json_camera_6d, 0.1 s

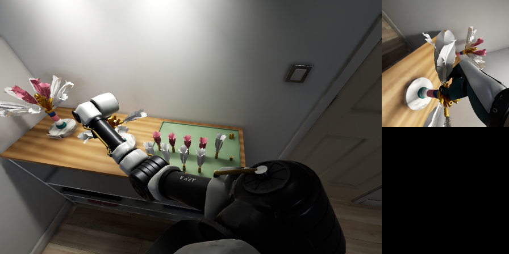R -400 9 733, 2 40 92, -100 -5 4, 0, tips 16 35 124, 17 56 125, 7 45 63, -10 43 56, -22 42 51. Base. Head -46 46. Camera 1551, 0 -70 -72
{"arm": {"position": [-0.400, 0.009, 0.733], "rotation": [-0.057, 0.917, -0.394, -0.998, -0.045, 0.039], "gripper": 0.000, "thumb": [0.016, 0.035, 0.124], "index": [0.017, 0.056, 0.125], "middle": [0.007, 0.045, 0.063], "ring": [-0.010, 0.043, 0.056], "little": [-0.022, 0.042, 0.051]}, "base": [0.000, 0.000, 0.000], "head": [-0.798, 0.799]}

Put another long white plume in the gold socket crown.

{"arm": {"position": [-0.399, 0.009, 0.737], "rotation": [-0.057, 0.917, -0.394, -0.998, -0.045, 0.038], "gripper": 0.000, "thumb": [0.018, 0.045, 0.121], "index": [0.018, 0.046, 0.122], "middle": [0.007, 0.045, 0.063], "ring": [-0.011, 0.043, 0.056], "little": [-0.021, 0.041, 0.051]}, "base": [0.000, 0.000, 0.000], "head": [-0.796, 0.799]}
